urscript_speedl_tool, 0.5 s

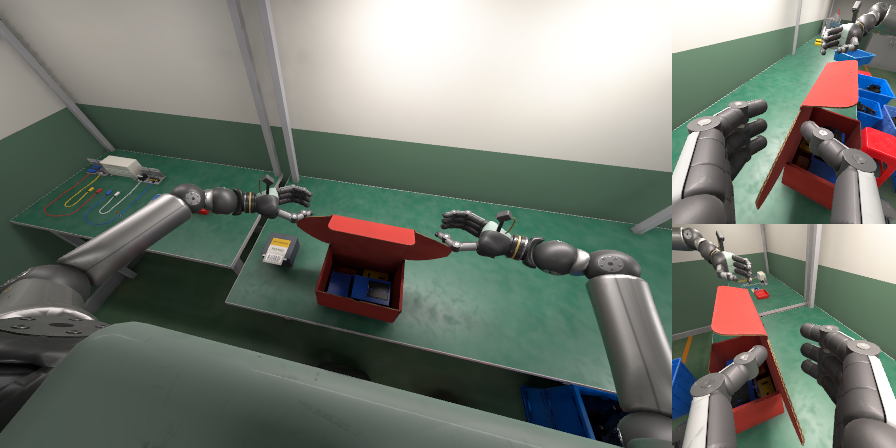R 305 502 375, -81 24 54, 55 -1 83, 36, tips 0 -28 145, 23 26 146, 0 26 147, -23 26 147. L -91 508 464, 95 27 17, 18 -1 -98, 36, tips 0 28 145, 23 -26 146, 0 -26 147, -23 -26 147. Base. Head 12 52. Camera 1580, 0 79 61, 100 0 0

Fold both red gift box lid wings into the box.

speedl(in_tool([-0.075, -0.003, 0.017, -0.09, 0.00, 0.03]), a=5) # right
rq_move(187) # right
set_thumb([0.000, 0.003, 0.000]) # right
set_index([0.000, -0.002, 0.000]) # right
set_middle([0.000, -0.004, 0.000]) # right
set_ring([0.000, -0.004, 0.000]) # right
speedl(in_tool([-0.060, -0.003, 0.023, -0.06, 0.02, 0.02]), a=5) # left
rq_move(181) # left
set_thumb([0.000, 0.000, 0.000]) # left
set_index([0.000, 0.000, 0.000]) # left
set_middle([0.000, 0.000, 0.000]) # left
set_ring([0.000, 0.000, 0.000]) # left
set_base([0.000, 0.000, 0.000])
set_head([0.00, 0.00])
